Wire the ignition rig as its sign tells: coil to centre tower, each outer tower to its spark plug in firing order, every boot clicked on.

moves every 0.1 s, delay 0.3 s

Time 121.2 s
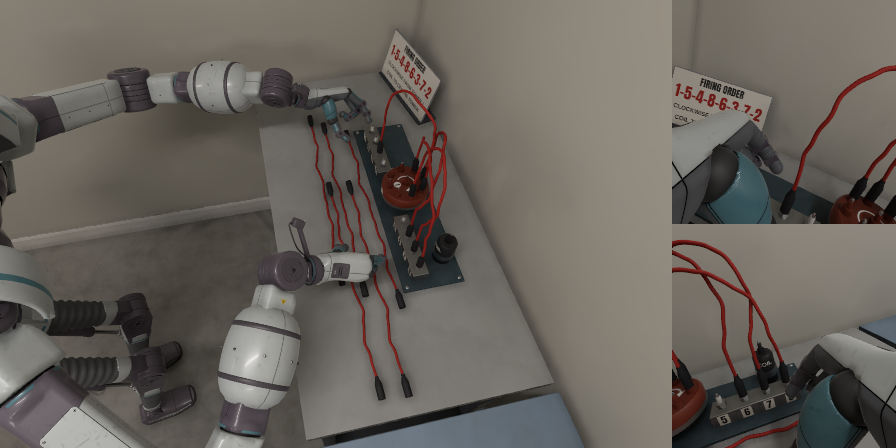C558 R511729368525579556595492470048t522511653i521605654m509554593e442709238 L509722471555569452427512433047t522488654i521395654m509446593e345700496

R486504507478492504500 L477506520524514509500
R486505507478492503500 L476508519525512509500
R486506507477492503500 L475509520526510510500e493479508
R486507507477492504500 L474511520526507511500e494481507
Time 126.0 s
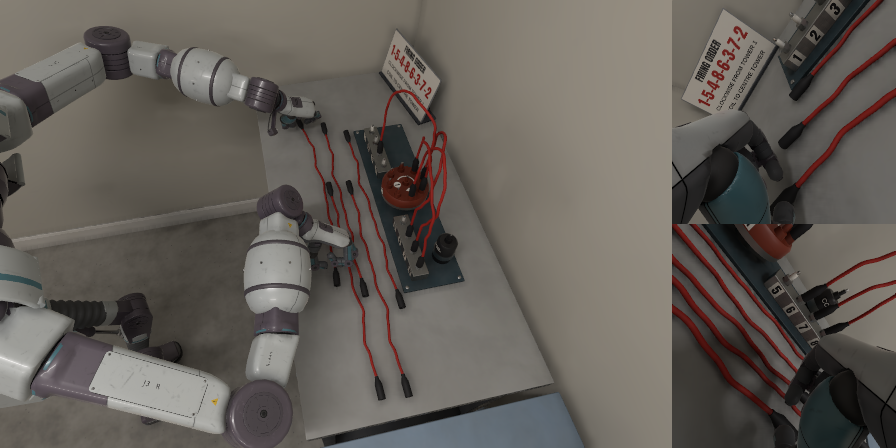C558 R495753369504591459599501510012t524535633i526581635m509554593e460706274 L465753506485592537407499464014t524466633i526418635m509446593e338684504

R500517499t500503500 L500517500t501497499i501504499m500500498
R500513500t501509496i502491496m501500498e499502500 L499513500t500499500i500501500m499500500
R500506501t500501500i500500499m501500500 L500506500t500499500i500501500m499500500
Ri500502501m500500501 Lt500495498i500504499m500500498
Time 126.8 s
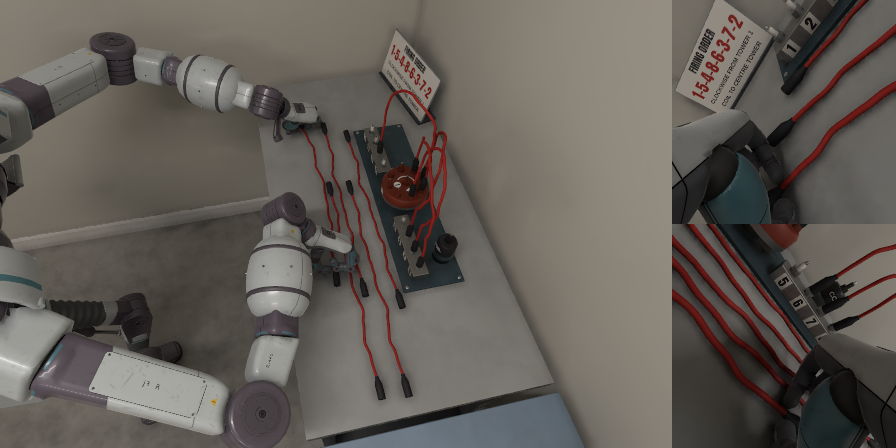C558 R496760369504591459600499509007t524538633i526577634m509554592e459708274 L466760506484592537408500461008t524463633i526423634m508446592e340687503

Rt500506500
R500503500i501496501 Lt500495500i500504501
Rt500503500i501495500 Lt500496500i501504501
Rt500502500 Lt500496500i501504501
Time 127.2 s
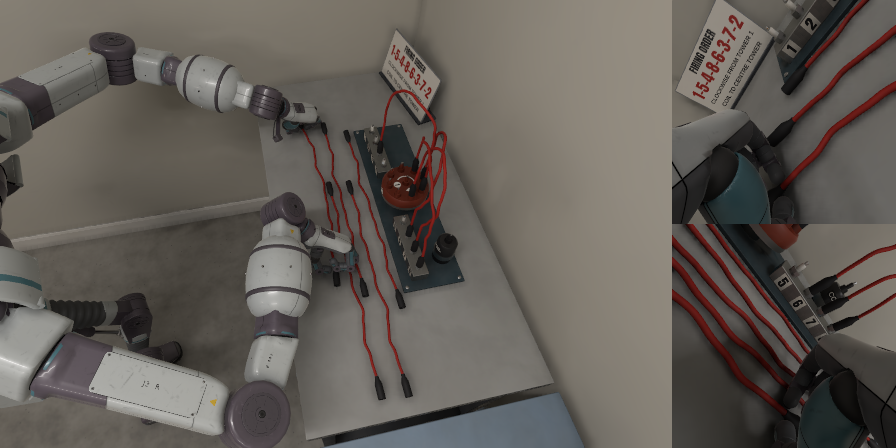C558 R497759369505591459600499509003t524541633i526576635m508554593e459708274 L466759506484592537408500461003t524459634i527425635m509446593e340687503

Rt500503500i501495500 Lt500501500i500502501
Rt500498500i501495500 Lt501493496i501508496m500500498
Rt500499500i500499500 Lt502484490i503516490m500501496
Rt501509495i501491495m500500498 Lt503477486i504521486
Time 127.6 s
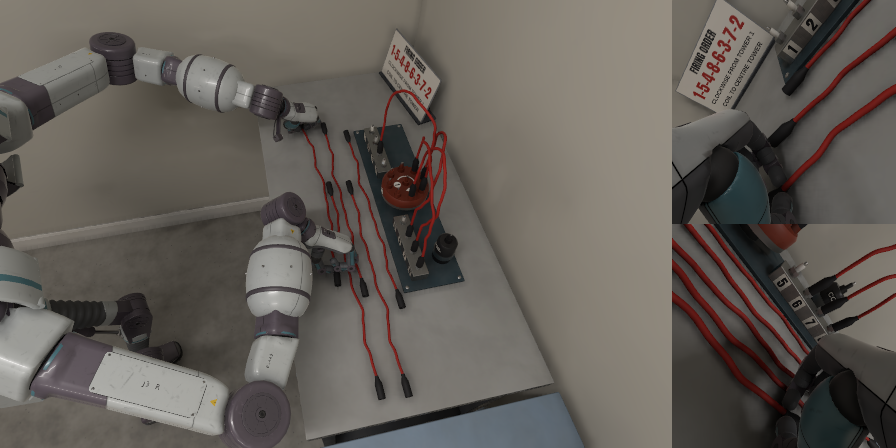C558 R497759369505591459600499509000t524544633i527574635m508554593e459708274 L466759506484592537408500461000t524456634i527428636m509446593e340687503

Rt502519490i503483490m500499496 Lt503477487i504522487m500500496
Rt504524486i505477486 Li504521487m500500496
Rm500500496 Lm500500496
Rm500500496 Li504522487m500500496
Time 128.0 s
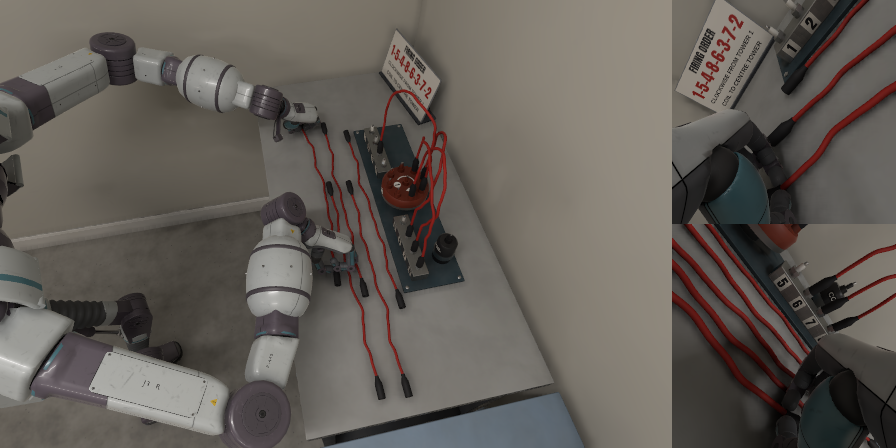C558 R497759369505591459600499509000t524546632i527572634m508554591e459708274 L466760506484592537408500461000t524454632i528430634m509446589e340687503

Rm500500496 Lm500500496
Rm500500496
Rm500500496 Lt504478487m500500497
R499502499t503520489i504479488m500500496 L500502500t504479489i504521488m500499497
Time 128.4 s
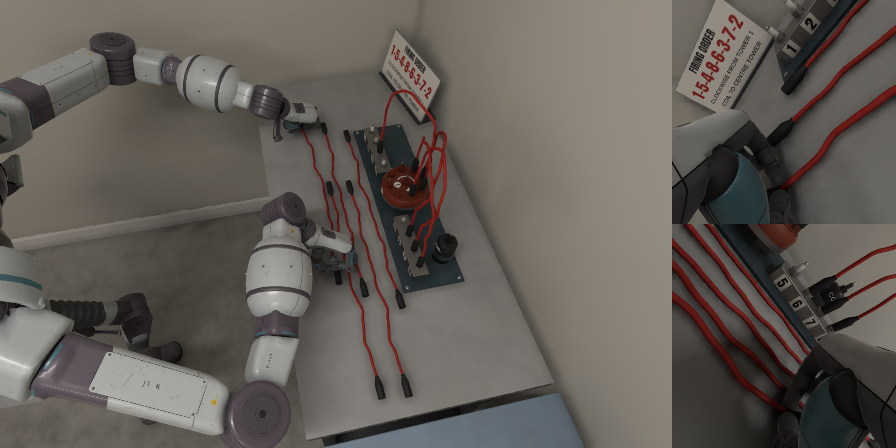C558 R497759369505591460600499509000t524547632i527572634m508554586e459708274 L466760506484592537408500461000t524454632i527430634m509446583e340687503

R499495499503499501500t503517491i504482490m500500497 L500496500497501497500t504481490i504518489
R500486497508498501500t502516492i503483491m500501497 L501489499493503494500t503483492i503517491m500498498
R503473493514496500500t502515492i503484491 L502478497489506490500t503484492i503516491
R506465489519493499500t502512494i502486493m500502498 L505472492485509487500t502486494i502514493e472489510
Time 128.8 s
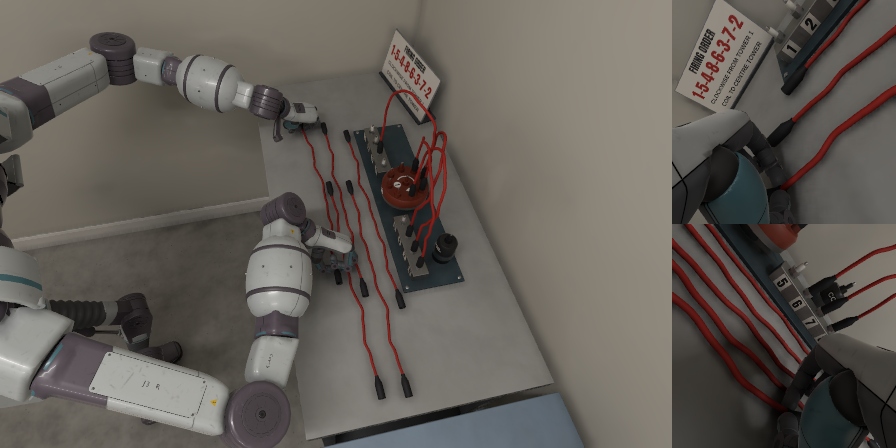C558 R497759369505592461600499510000t524547632i527572635m508554581e459708273 L466759506486592535408500461000t524454632i528430635m509445580e339687503

R509464484520491498500t502511495i498489494 L507471488483511485500t503485493i502515492
R512467481520490497500i497488494e483477440 L510473484483512485500t503486493
R515471479520491497500t503514493i502486492 L513477481483512484500
R517473477521492497500 L516478478483510483500
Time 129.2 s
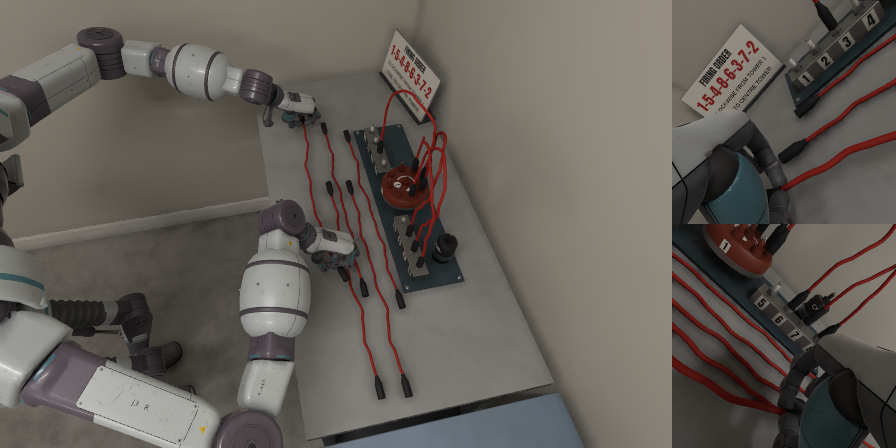C558 R499748367507598480599496516000t523547632i529571635m508555579e457705262 L468751503502598521405508469000t523454633i527430635m509444578e332685506

R518474475522494497500 L519479473482507483500
R519474473522496497500 L521479468480503483500i503514492
R521475472523500498500 L523482462479498484500e502519494
R522476471523503499500 L524483459479495485500
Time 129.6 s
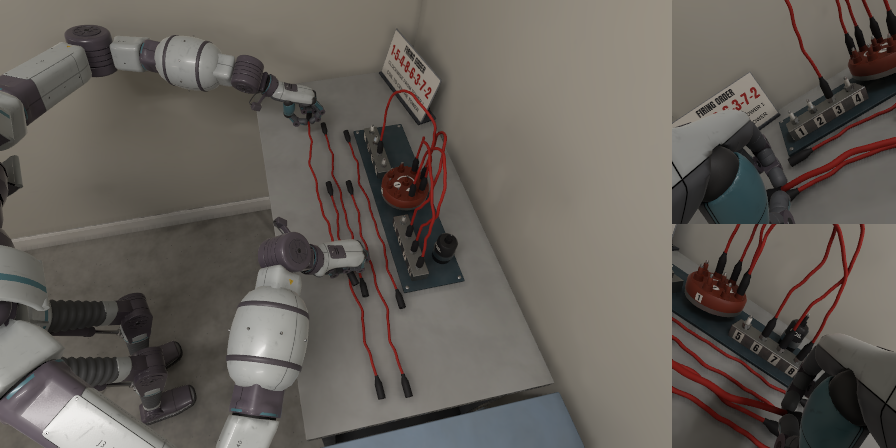C558 R506735358513598513595484526000t522547632i527571635m508556578e446694232 L477740492528596493406527480000t523454633i527430635m509444578e323685507

R523478472523506501500 L526484455479492487500
R523481473522507502500e479477473 L527486453479490489500
R523483474521508504500t504513494i503487493 L528488451479488491500
R523485475521509505500t503511495i502488494 L528489450479487492500
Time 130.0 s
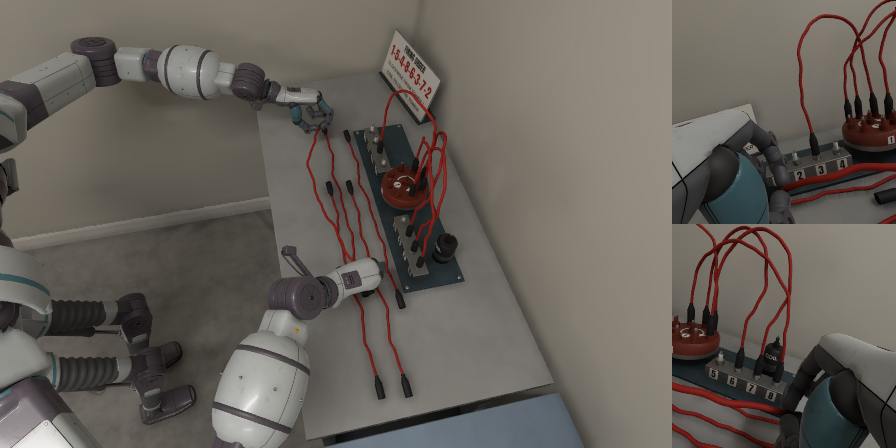C558 R515725349515590542596476516000t522547632i527571635m508556578e435684215 L487731475548582470414538465000t523454633i532431635m509444578e326696503

R521488478520510506500t503507497i502492496 L527491450479486494500e528563453
R520489480520510506500t502506498i500494497 L527491450479485495500e531560447
R519489483520510506500i501494497 L526492450479485495500e533557440
R518492486520510507500i501493496 L525495449479485496500e533554434
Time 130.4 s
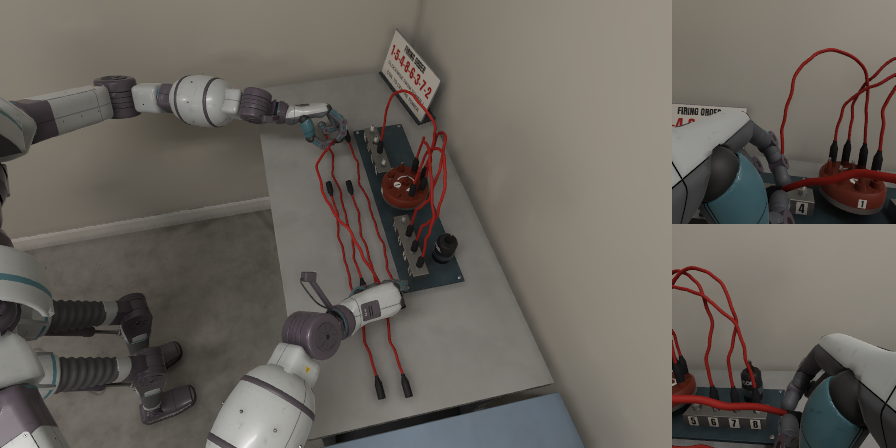C558 R524717340516575564598481497000t522546633i527571636m508556578e429677208 L500726455563565458426532441000t523454633i532431635m509444578e336720489

R518493493520509507500i501493497 L524495450479486496500e533548429
R519495502521508506500i501493496 L523496451479486496500e531543426
R524497517521508505500t503508496i502491495 L520498455479486496500e526538424
R528499532521508504500t502507497i501493496 L517499459479487495500e521529433
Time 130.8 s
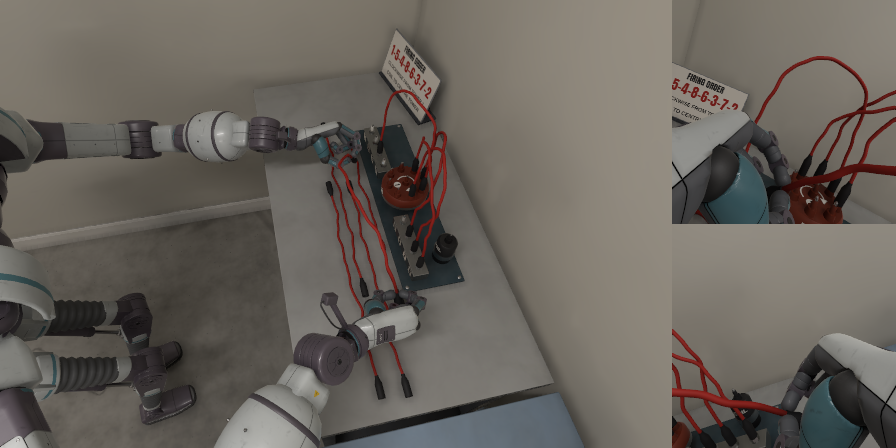C558 R532713335519556581598495480000t522546633i527571636m508556578e427677206 L511722434575548454442515420000t523454633i532431635m509444578e349740464

R530500544519507503500t503508496i502491495 L512500467481488495500e515517452
R531501551516506502500t503510496i502490495 L508501476485491496500e510509470
R534501553509504501500t503511495i502489494 L504500487491495498500t503488495i498511494e505504484
R537502552t503512494i502488493 Lt502490495i497510494e502501494
